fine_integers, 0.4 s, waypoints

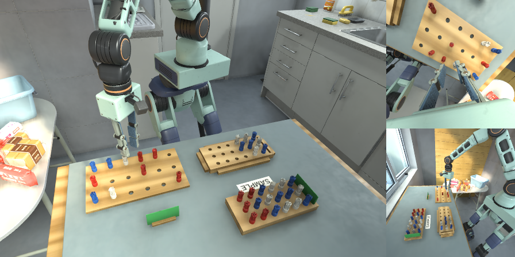R 327 -410 99, 0 1 -100, 50 -87 0, 30. Base. Camera 828 -549 563, -63 46 -63, 56 83 4
32682,-40978,9873,-30310,-8111,-90,3013,0,0,0

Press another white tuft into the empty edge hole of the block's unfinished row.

31924,-42643,8528,-30385,-8126,-62,3013,-3,8,0
